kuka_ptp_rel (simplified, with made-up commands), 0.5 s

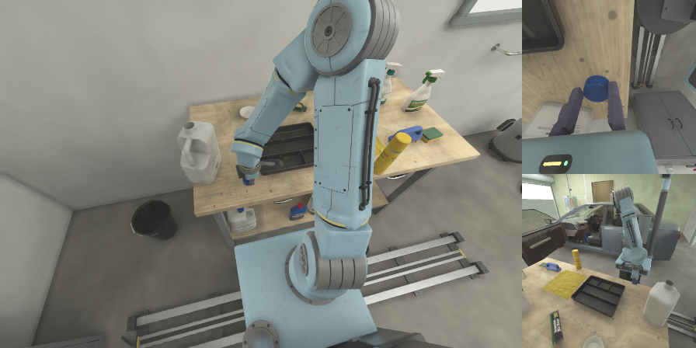R joints 12 30 40 138 -56 30 -35, 376 117 80, 1 0 -100, -99 -11 0, 38. Torso joints 486. Base. Camera 9 168 679, 54 -13 -83, -23 -97 0

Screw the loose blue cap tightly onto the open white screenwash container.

PTP_REL {A1 14.08, A2 -6.48, A3 21.88, A4 -13.64, A5 11.40, A6 25.74, A7 -36.68}
GRIP(0.7)
